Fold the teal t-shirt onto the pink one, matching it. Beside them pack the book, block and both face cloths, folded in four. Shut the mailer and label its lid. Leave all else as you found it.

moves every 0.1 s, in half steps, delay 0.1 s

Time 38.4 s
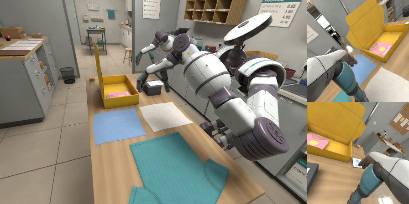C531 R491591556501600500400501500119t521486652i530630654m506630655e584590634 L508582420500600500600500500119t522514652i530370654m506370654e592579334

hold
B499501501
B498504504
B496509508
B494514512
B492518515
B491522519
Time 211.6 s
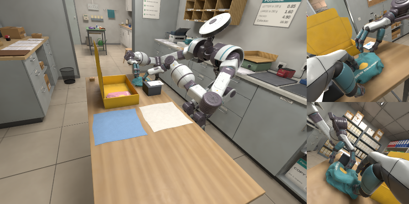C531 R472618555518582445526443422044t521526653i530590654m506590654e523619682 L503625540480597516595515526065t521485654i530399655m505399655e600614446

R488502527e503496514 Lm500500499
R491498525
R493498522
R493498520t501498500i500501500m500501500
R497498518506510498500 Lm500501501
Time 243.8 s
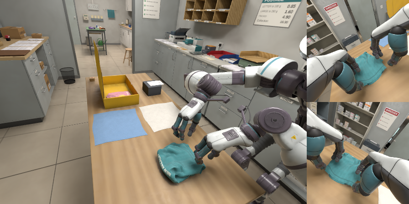C531 R547616371497598480415487449035t522530653i530586655m506586654e582601507 L561616344483598511596514526035t521470653i530414655m506414654e672604267

R501530488 L494530504
R500524496 L500524502
R500520500 L500520500
R500520500 L500518500
R500518500 L500516500
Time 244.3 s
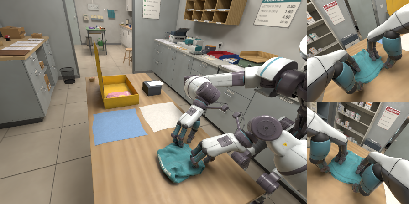C531 R547623369496598480415486449035t522530653i530586655m506586654e583605505 L559623345483598511595514526035t521470653i530414655m506414654e673609268

R500514502 L500514500
R500508502 L500510500
R500506500 L500506500
hold
hold
hold
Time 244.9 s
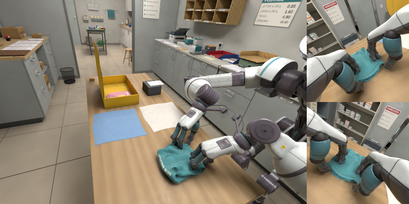C531 R547626369496598480415486449035t521531653i530586655m506586654e583607505 L559626345482598511595514526035t521469653i530414655m506414654e674611268

hold
Lt500501500
R498504500t500502500i500497500m500497500 L498504500t500499500i500501500
R496504498t500506499i500495499m500498499 L496504498t501491498i499507498m500503499
R494504498t501516496i500489497m500495498 L494504498t502482496i499512497m500506498
R494504496t503527492i500482495m501491497 L494504498t502478494i500515496m500508498
R496502498t503527491i500483495m501490498 L496502500t501490498i500506499m500504500
R496500498t502519493i500487496m500492498 L496500500t500499500
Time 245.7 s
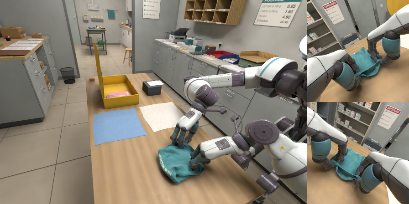C531 R546627368496598480415486449003t523551648i530571651m506578652e583607505 L558626345482598511595514526006t523451649i530428652m506421652e673611268

R496500498t501516494i499487496m500494499 L494500498t499502502m500501501
R496500496t502517493i499485495m500494499 L494502498t499503501
R494500496t502519492i499483494m500495499 L494504498t499501501i500501501m500502501
Rt503521491i500481493m500495499 Lt500499500m500502500
R496502498t503522490i500479492m500495499 L494502500t500496499i500503500m500502500
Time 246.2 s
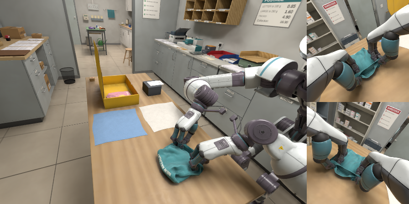C531 R545626368496598480415486449000t523553649i530572653m506568650e583607504 L557626344482598511595514526007t522453651i529427653m506424653e673611269

R496502498t503523490i499478492m500495499 L494502498t501493498i500506498m500503499
R494502496t502524489i498478491m500495499 L494504498t501491497i500507498m500503499
R494502496t503525488i498477490m500495498 L494504498t501490497i500508498m500503500
R496502498t503526488i499476490m501494498 Lt501488496i500509497m500503500
Lt501486495i500510496m500503499
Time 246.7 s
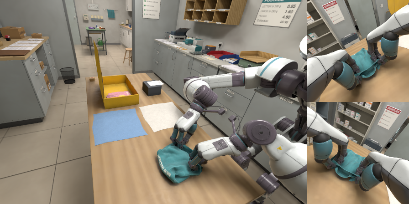C531 R544627367496598480415486449000t523554649i531571654m506566651e583607503 L556626344482598511595514526000t523450650i530430653m506429652e672611269

Li500511496m500503499
Rt503526488m500493497 Lt501486495
Li499511496
Lt501486495i499512496m500503500
Rt503526487i492480491m500492497
Lt501485495
Ri493479491m501492497 Li499513495m500503499
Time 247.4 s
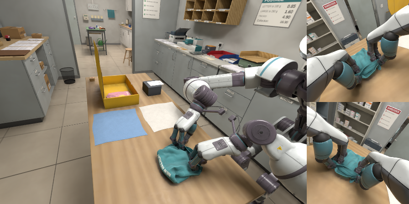C531 R544627367496598480415486449000t522556650i535567654m505566652e583607503 L556626344482598511595514526000t522450651i530430654m506431652e672611269

Rt504527487i495478490 Lt501484494m500504499
Rm501492497
R498504498i497476489
Rt507528486m501490495 Li500514495
Ri501474488
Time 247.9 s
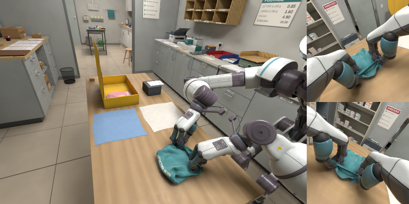C531 R544627367496598480415486449000t519555650i529569655m505567653e583608503 L556626344482598511595514526000t522449651i529430654m506431652e672611269

hold
Ri497477489
Lt502483494m501504499
Rt506529486
R498498500 L498500500
R498488498e496488502 L498490500i499515495
R496480498m502489495 L496482500m500504498
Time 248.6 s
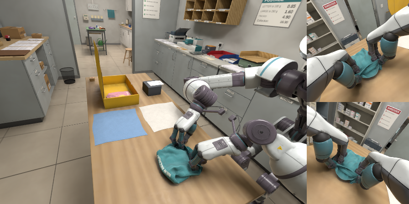C531 R544627367496598480415486449000t520556650i533566654m505567653e583607503 L556626344482598511595514526000t522449651i530430654m506432653e672611269

R496478498 L496478498t501488496i500511496m500503499
R498478500 L498478498t500494498i500507498m500501500e492482498
R498478500 L498478500
R496478500 L496478500
R496478498 L496480498
